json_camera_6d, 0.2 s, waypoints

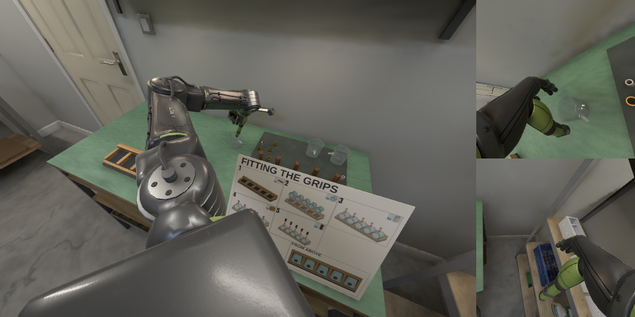R 520 118 38, 0 69 72, 91 -29 28, 96, tips 15 -12 123, 21 106 124, 4 106 125, -13 107 122, -28 104 102. L -8 -147 838, -30 68 68, 8 72 -69, 80, tips 15 1 124, 24 -94 126, 7 -95 126, -10 -40 66, -21 -39 60. Base. Head 66 46. Camera 615, 0 -69 -72
{"right": {"position": [0.520, 0.118, 0.038], "rotation": [-0.406, -0.658, 0.634, 0.914, -0.292, 0.283], "gripper": 0.096, "thumb": [0.015, -0.012, 0.123], "index": [0.021, 0.106, 0.124], "middle": [0.004, 0.106, 0.125], "ring": [-0.013, 0.107, 0.122], "little": [-0.028, 0.104, 0.102]}, "left": {"position": [-0.008, -0.147, 0.838], "rotation": [0.951, 0.146, 0.272, 0.084, 0.723, -0.686], "gripper": 0.080, "thumb": [0.015, 0.001, 0.124], "index": [0.024, -0.094, 0.126], "middle": [0.007, -0.095, 0.126], "ring": [-0.010, -0.040, 0.066], "little": [-0.021, -0.039, 0.060]}, "base": [0.000, 0.000, 0.000], "head": [1.152, 0.804]}

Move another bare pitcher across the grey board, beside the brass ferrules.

{"right": {"position": [0.521, 0.118, 0.038], "rotation": [-0.406, -0.659, 0.633, 0.914, -0.292, 0.282], "gripper": 0.096, "thumb": [0.015, -0.012, 0.123], "index": [0.021, 0.106, 0.124], "middle": [0.004, 0.106, 0.125], "ring": [-0.013, 0.107, 0.122], "little": [-0.028, 0.104, 0.102]}, "left": {"position": [0.039, -0.147, 0.818], "rotation": [0.954, 0.227, 0.195, -0.031, 0.724, -0.689], "gripper": 0.080, "thumb": [0.015, 0.001, 0.124], "index": [0.024, -0.095, 0.125], "middle": [0.007, -0.095, 0.126], "ring": [-0.010, -0.040, 0.065], "little": [-0.021, -0.039, 0.059]}, "base": [0.000, 0.000, 0.000], "head": [1.150, 0.803]}
